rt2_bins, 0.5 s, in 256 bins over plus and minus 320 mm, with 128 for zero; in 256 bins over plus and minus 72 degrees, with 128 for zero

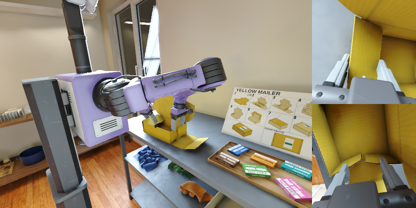R 476 -122 86, 1 15 -99, 100 0 1, 67. L 461 96 69, 43 -19 -88, -4 -98 19, 61. Base. Camera -155 -669 469, 63 73 -27, 74 -67 -8

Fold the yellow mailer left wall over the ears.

0 128 128 124 128 128 128 74 129 126 132 123 128 122 87 128 128 128
